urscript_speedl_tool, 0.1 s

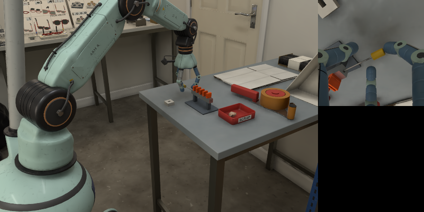R 98 470 1151, 0 100 0, 52 0 85, 45, tips 0 -31 146, 27 15 146, -26 16 147. Camera 522, -2 44 90, 100 4 0

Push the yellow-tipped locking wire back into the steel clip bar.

speedl(in_tool([-0.082, -0.046, -0.006, 0.00, 0.00, 0.00]), a=5)
rq_move(174)
set_thumb([0.000, 0.000, 0.000])
set_index([0.000, 0.000, 0.000])
set_middle([0.000, 0.000, 0.000])
